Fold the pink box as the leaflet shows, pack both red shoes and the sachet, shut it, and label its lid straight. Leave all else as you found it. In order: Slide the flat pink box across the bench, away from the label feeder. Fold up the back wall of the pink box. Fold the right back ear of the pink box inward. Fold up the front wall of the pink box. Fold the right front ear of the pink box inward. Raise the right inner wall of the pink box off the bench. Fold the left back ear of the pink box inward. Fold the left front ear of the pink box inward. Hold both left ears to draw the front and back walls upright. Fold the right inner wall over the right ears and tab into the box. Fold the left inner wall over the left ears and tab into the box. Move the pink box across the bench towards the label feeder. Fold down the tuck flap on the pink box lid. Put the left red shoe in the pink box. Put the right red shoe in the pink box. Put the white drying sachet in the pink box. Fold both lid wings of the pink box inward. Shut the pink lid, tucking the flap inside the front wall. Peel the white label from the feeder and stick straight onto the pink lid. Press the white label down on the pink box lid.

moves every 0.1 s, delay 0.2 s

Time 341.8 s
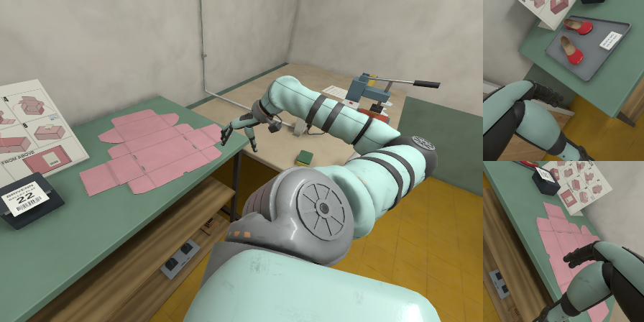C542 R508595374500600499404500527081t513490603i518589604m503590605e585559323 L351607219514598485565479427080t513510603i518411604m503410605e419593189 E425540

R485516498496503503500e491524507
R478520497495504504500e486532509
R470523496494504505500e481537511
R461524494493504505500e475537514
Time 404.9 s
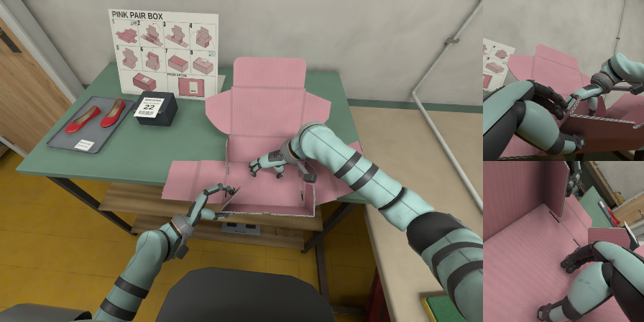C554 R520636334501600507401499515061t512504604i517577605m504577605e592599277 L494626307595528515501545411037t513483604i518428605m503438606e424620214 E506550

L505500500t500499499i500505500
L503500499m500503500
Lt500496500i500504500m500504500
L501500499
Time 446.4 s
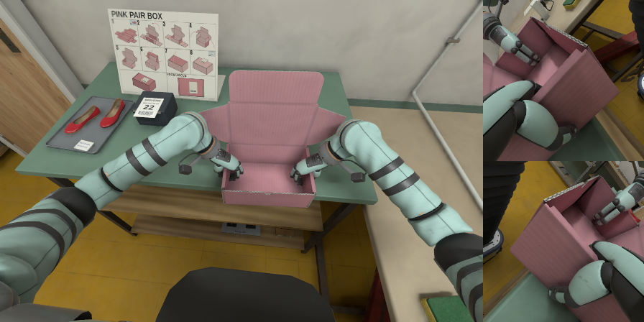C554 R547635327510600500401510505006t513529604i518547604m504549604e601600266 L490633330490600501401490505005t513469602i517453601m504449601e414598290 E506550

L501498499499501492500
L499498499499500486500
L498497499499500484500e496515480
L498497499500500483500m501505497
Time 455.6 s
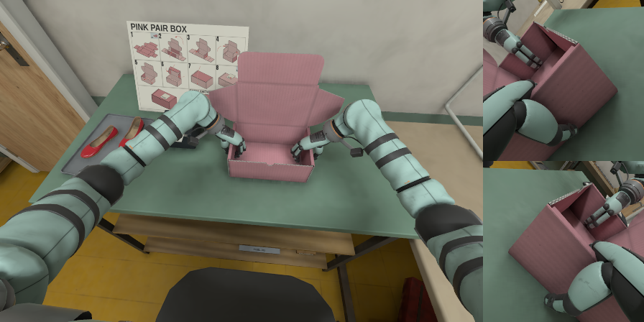C554 R551634347501600500401501510028t513519604i518560605m504560605e594595278 L494634353498600500401498510005t512469604i518452604m504451604e428593300 E506550

R501455499
R498437498500503502500 Lt502482493i499507497
R496433497501508502500
R494436497502516502500 Li499508497
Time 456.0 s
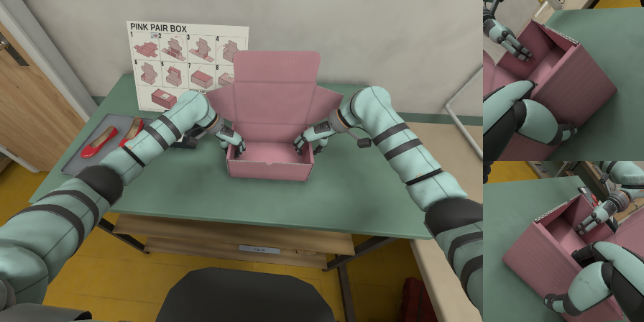C554 R551621347501600500401501511029t513518604i518561605m504560605e597591279 L494634352499600500401499510005t513469604i518452604m504451604e428593300 E506550

R491441497503524504500e514484500
R489447496504528505500e511487499
R488452496504529504500e509485501
R487455499504529504500
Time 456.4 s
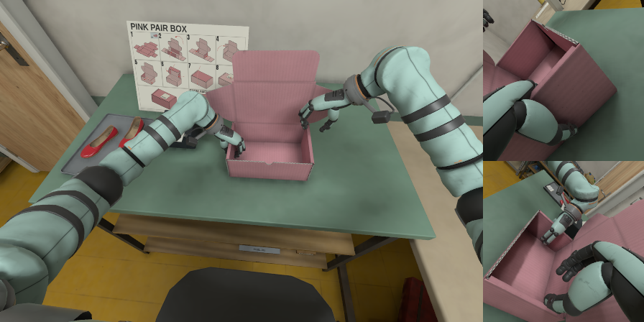C554 R548594346497600505408496538029t512518604i518561605m504560605e604581280 L494634352500600500401500510005t513469604i517452604m504451604e427593300 E506550

R486456502504529505500
R483458507504529505500 L500499499
R480460514504529504500e484473523
R477461520504529504500e475472527
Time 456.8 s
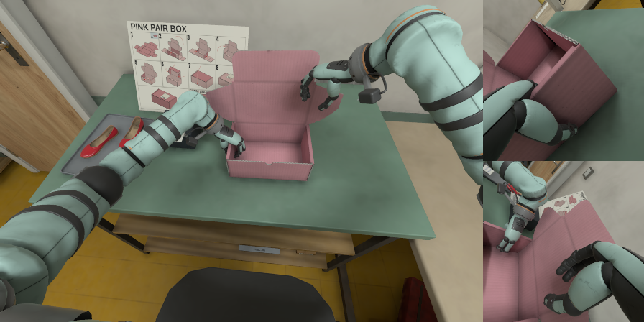C554 R542575347495599513434487574029t512518604i518561605m504560605e608572282 L494634353500600500401500510005t513469604i517452604m504451604e428593300 E506550

R475462525504530505500e467469528
R475466530504529504500
R477471534504527503500
R484481526503519503500
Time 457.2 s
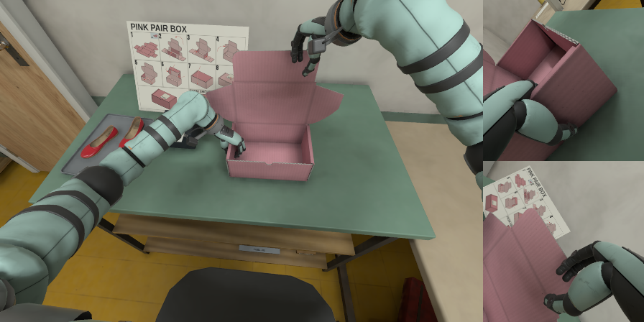C554 R531557360497598521479479595029t512518604i518561605m504560605e594556296 L494634353500600500401500510005t513468604i517452604m504451604e428593300 E506550

R493492510502508501500
R500498501
hold
hold
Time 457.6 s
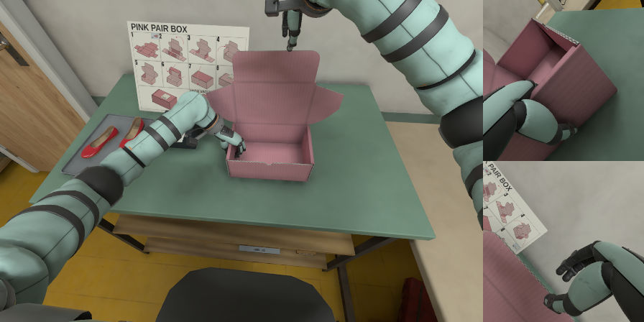C554 R527552367500597524496476597029t512518604i518561605m504560605e586550300 L494634352500600500401500510005t513468604i517452604m504451604e428593299 E506550

hold
hold
hold
hold
R498515501500499501500
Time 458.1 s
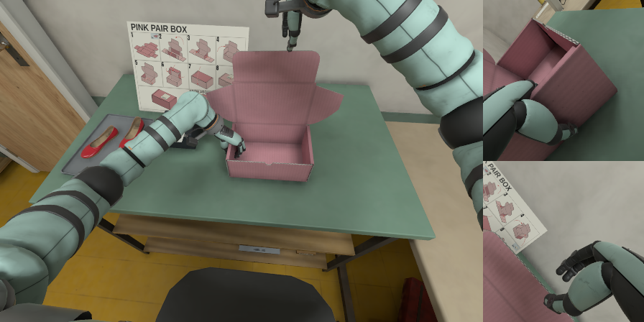C554 R527552367499597524496476597029t512518604i518561605m504560605e585550300 L494634353500600500401500510005t513468604i517452604m504451604e428593300 E506550

R496529503
R497529502
R499522500
R500512499
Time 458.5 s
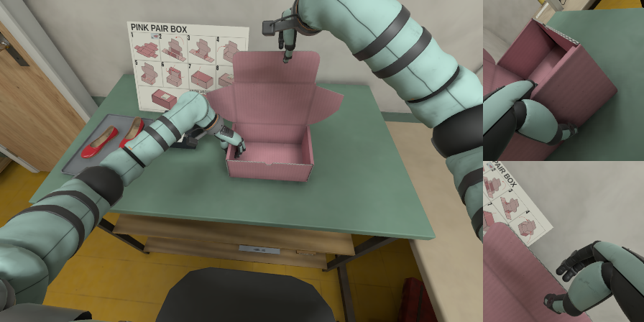C554 R526561368498597524495476597029t512518604i518561605m504560605e585555300 L494634353500600500401500510005t513468604i517452604m504451604e428593300 E506550

hold
Lt503483493i500509496
hold
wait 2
R500498498
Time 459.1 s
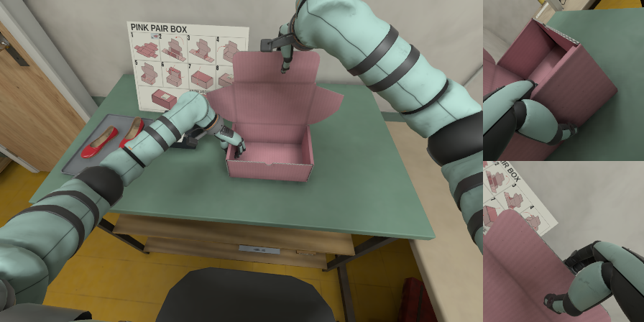C554 R526566368498597524495476597029t512518604i518561605m504560605e586559299 L494634353500600500401500510005t513469604i518452604m504451604e428593299 E506550

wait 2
R501498499t500502500i500497500m500498500
Rt500504500i500495500m500496500
Ri500495500m500496500
Rt500503500i500495500m500496500
Rt500503500i500495500m500496500
Ri500495500m500496500
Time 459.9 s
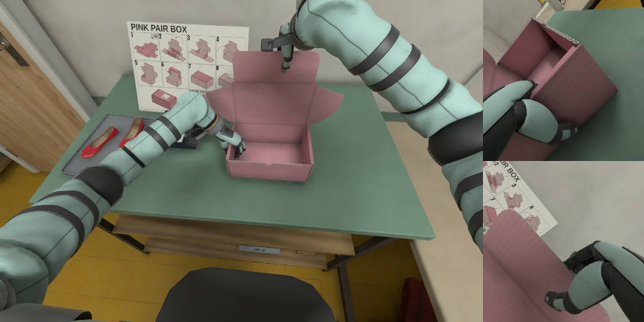C554 R526565368498597524495476597022t513522604i518556605m504557605e586559299 L494634353500600500401500510005t513469604i518452604m504451604e428593299 E506550

Rt500503500i500494500m500496500
Rt500503500i500494500m500495500
Rt500503500i500494499m500495500
Rt500503500i500494499m500495500
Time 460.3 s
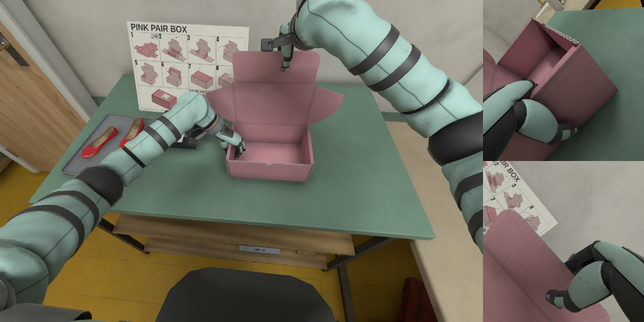C554 R526565368498597524495476597013t513525604i518549606m504552605e586559299 L494634353500600500401500510005t513469604i518452604m504451604e428593299 E506550

Rt500503500i500495500m500495500
Rt500504500m500495500
Rt500504500m500495500
Rt500502500
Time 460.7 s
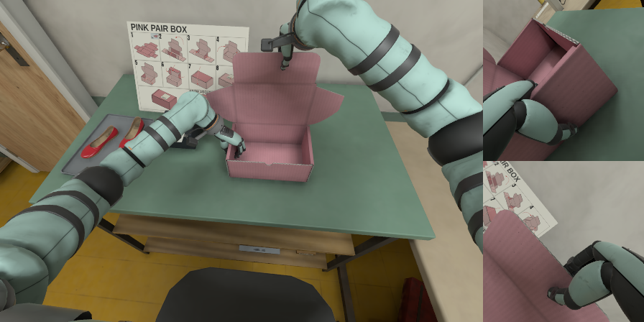C554 R526565368498597524495476597004t513528604i518544606m504546605e586559299 L494634353500600500401500510005t513469604i518452604m504451604e428593299 E506550

Rt500506498i499493497m500499499
Rt501514495i499487495m500497498
R499499497501500500500t502520491i498484493m500496496
R499501489508500500500i498485493
R499504481515500501500t502521491i496484492m501495498
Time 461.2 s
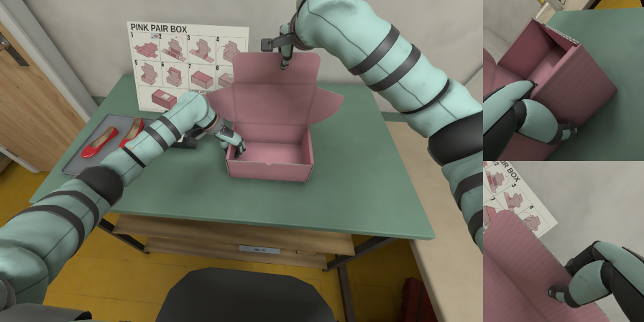C554 R526565368498597524495476597000t513530604i518542605m504542604e586559299 L494634353500600500401500510005t513469604i518452604m504451604e428593299 E506550

R499507480518500501500
R499509484520500501500
R498512488520499501500
R497515489520499501500
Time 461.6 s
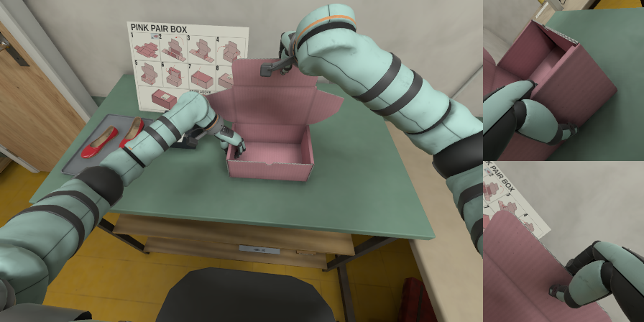C554 R526566363498591542496458591000t513531604i518541605m504541604e591565296 L494634353499600500401499510005t513469604i518452604m504451604e428593300 E506550

R497518490520500501500
R497521492520500501500
R496523495520500501500e507522485 Li499509496m500500499
R496524497520499501500e505519487
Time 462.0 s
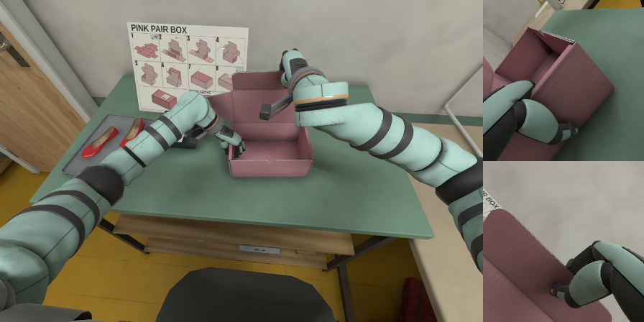C554 R526570359497573568497432573000t512533603i518542605m505542605e595576290 L494634353499600500401499510005t514469604i518452604m504452604e428593301 E506550

R497522498520499501500e503519487
R497521498520500501500e499519488 Lm500501500
R498521500520500501500e495517491
R497521501518499500500
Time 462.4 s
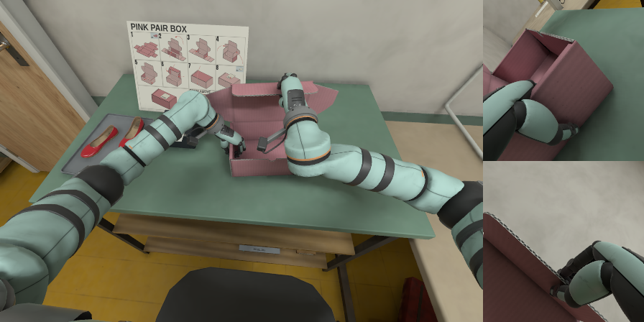C554 R526577357496548588499412548000t512531604i518542605m505543605e598585283 L494634353499600500401499510005t514469604i518452604m504452603e428593300 E506550

R497515501510499500500
R497508501502499500500
hold
hold
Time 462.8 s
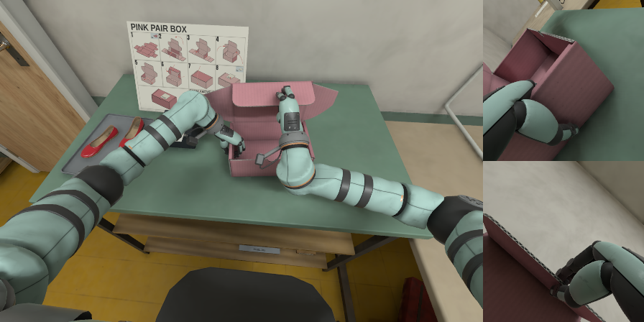C554 R526582357495523597499403523000t512532603i518543606m505545606e596591280 L494634353499600500401499510005t514470604i518452603m504452603e428593301 E506550

Rt502515495i498486495m499493497
Rt501505498i500495498m500497499
Rt500499500i499500500m500501500
Ri497502500
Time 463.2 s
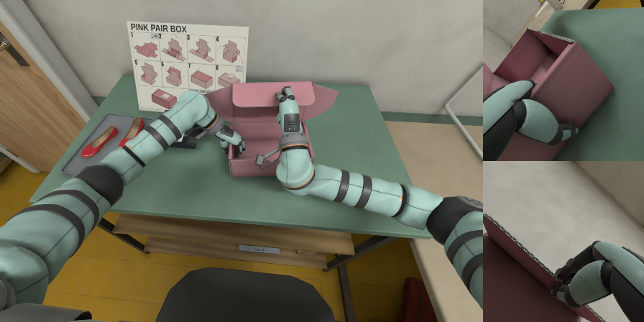C554 R526582357495522597499402522000t512531604i521543606m504545606e596591280 L494634353499600500401499510005t514470604i518452603m504452603e428593301 E506550

Rt500499500m500501500
Rt500498500i499502500m501501499 Lt501482493
R499501500t500495500i500506499m501506499
Rt500493500i500513499m500507499
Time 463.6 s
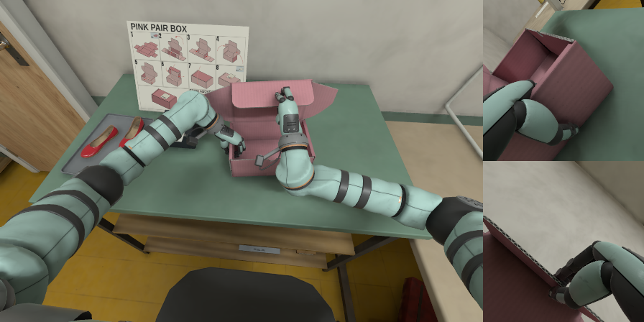C554 R525583357495523597499403523006t512529604i518546607m505548606e596591280 L494634353499600500401499510005t514469604i518452603m504452603e428593300 E506550

Rt501495500i500513497m499506499
Rt501499501i499507496m498504499
R499498499499500500500t501502500i499500498
R499489494493500500500t500502500i500495501m498498499
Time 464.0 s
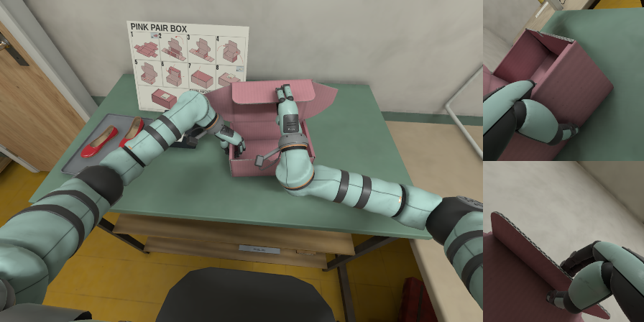C554 R525583357495524597499403524022t512523604i518559605m505557605e596591280 L494634353499600500401499510005t514469604i518452603m504452603e428593300 E506550

R499479487487500499500m499496499
R498475483488500499500i500495501m499495499e505491503
R498476481490500499500i500496500m500496500e502493503
R498477480492500499500i500497500e500497503
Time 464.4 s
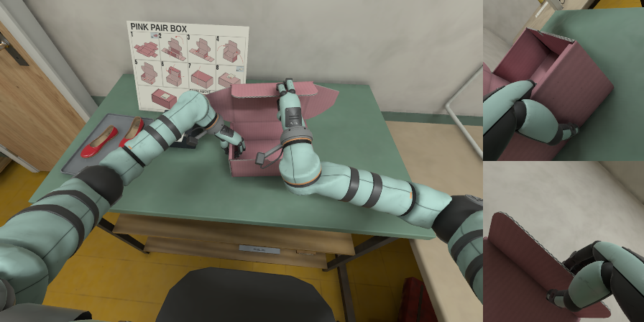C554 R525578353495536593498407536019t513525604i518556605m503556605e598590279 L494634353499600500401499510005t514469604i518452603m504452603e428593300 E506550

R499479481494500500500i500499500m501499501e498499503
R499487488496500500500
hold
R500498499
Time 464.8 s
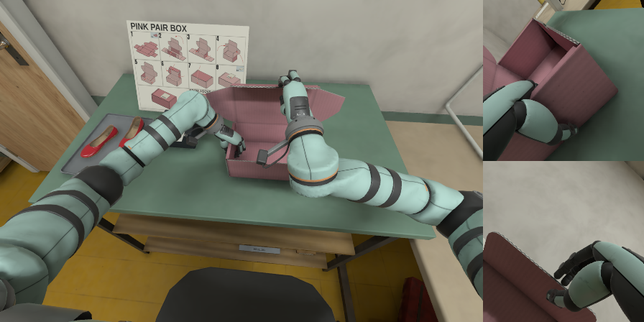C554 R524569345495547588498411546016t513525604i518553605m503553605e598588281 L494634353500600500401500510005t513469604i518452603m504451604e428593300 E506550

hold
R501500499499500502500t500497500i500504500m500504500 Lt501487495i499507497
R506504499493501509500t500493500i500507500m500507500 Lt500496499i500502499m500501500
R512508499487501517500i500507500 Lt500501500i500499500m500499500
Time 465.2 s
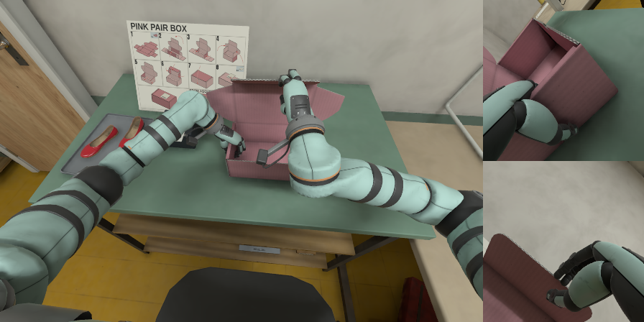C554 R524569345495547588498412547016t513525604i518553605m503553605e598588281 L494634353500600500401500510005t513469604i518452603m504451604e428593300 E506550

R515510498484500521500i500504500m500504500e504513486 Lt500501500i500499500m500498500
R515510498483500522500e505511486 Lt500501500i500498500m500498500
R515510499483501522500e504510486 Lt500502500i500498500m500497500
R516511499483500521500 Lt500507500i500494501m500494501
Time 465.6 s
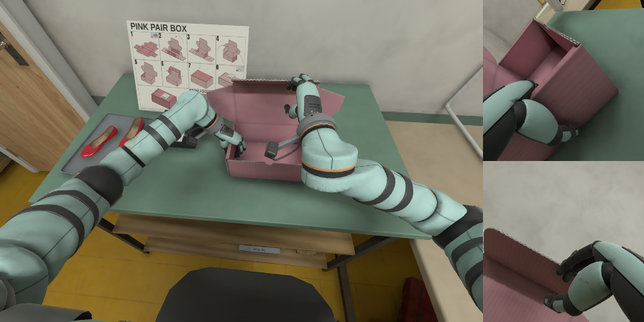C554 R529574344481561577520426564029t513518604i518560605m503560605e599593276 L494634353500600500401500510008t513471605i518451604m504450604e428593300 E506550

R518510500484500521500 Lt500515499i500487501m500488501
R522509502484501522500 Lt500517499i500482501m500484501
R531506506485500522500 Lt500518500i500479501m500481501
R540502510487500521500e529489480 L499496499t500513500
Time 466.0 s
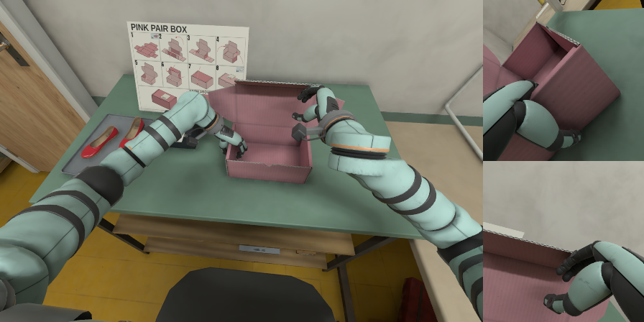C554 R536579344459568560540455579030t513518604i518560605m503561605e602597270 L494634353500600500401500510028t513481604i518441605m504440605e428593300 E506550

R548496513492501518500e532483479 L499478499i500493500
R554490516496501514500e530482479 L499458500500499500500i500499500
R556488518498500512500 L498449499
R555487518498501512500 L496450499500498500500
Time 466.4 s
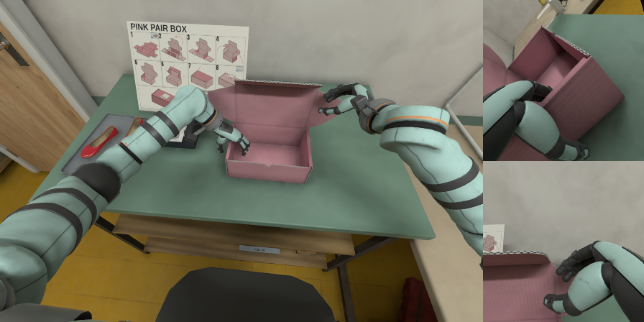C554 R554579349439562549550482585030t513518604i518560605m503561605e613593260 L494628353500600500401500510059t512496604i518424605m504425606e427591300 E506550

R555487519499501512500 L490458500500490499500
R555488519499501512500 L482468501500482499500
R555488519498501512500 L476480501500476500500
R549490517499499511500 L473490502500472500500
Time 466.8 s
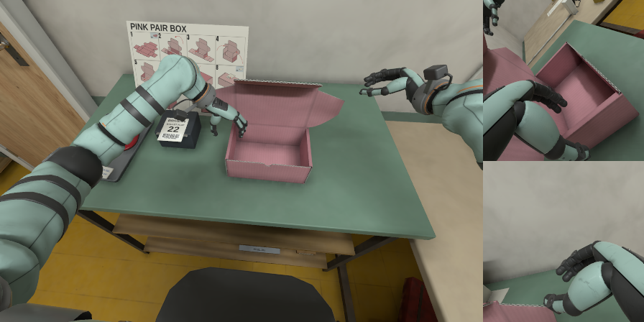C554 R579574358428550548553495585030t513518604i518560605m503561605e623584253 L490608353500600501400500499060t512497604i518424606m504424606e420583304 E506550

R520504509500492508500e494504509 L471496502500471499500
R487519501501484504500 L471497502500471499500e477503484
R464526494502481500500 L472498503501471500500e480502485
R456525490503483497500 L472499503501471500500e482500487
